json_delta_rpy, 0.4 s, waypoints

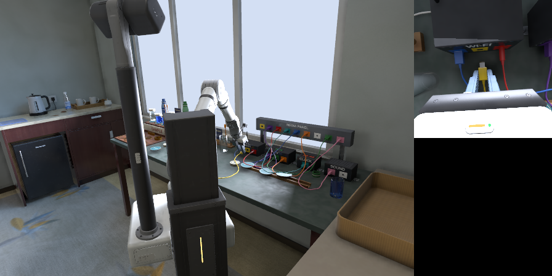R 617 -426 41, 19 -32 -93, -85 -53 0, 19. Base. Camera -815 88 615, 93 -19 -30, -22 -97 -6

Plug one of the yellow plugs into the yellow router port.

{"arm": {"position": {"x": 5.4, "y": -7.2, "z": 0.4}, "rotation": {"roll": 0.1, "pitch": 0.0, "yaw": -0.1}, "grip": 0.08}, "base": {"forward": -0.1, "left": 0.0, "turn_left": 0.0}}
